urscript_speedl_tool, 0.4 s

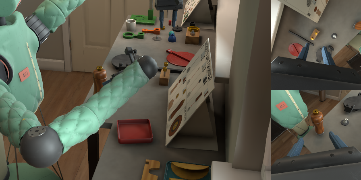R -63 856 1534, -54 59 60, 75 0 67, 84. L 152 728 1808, 0 100 0, -98 0 -18, 42. Camera 1020, 1 50 86, 100 -2 0

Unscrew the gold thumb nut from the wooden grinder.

speedl(in_tool([-0.024, -0.015, 0.084, -0.36, 0.56, 0.19]), a=5) # right
rq_move(60) # right
speedl(in_tool([0.139, 0.153, 0.012, 0.01, -0.02, 0.74]), a=5) # left
rq_move(158) # left
